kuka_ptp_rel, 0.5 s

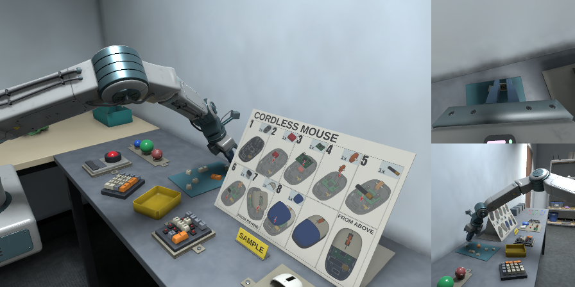R joints 36 68 52 81 93 -38 56, 774 -77 49, 51 -7 -86, -13 -99 0, 14. Torso joints 527. Camera 138 -791 505, 57 73 -38, 79 -62 -1

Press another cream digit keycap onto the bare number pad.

PTP_REL {A1 1.05, A2 -3.05, A3 -0.09, A4 3.00, A5 0.16, A6 -1.03, A7 4.16}
GRIP(13.8)
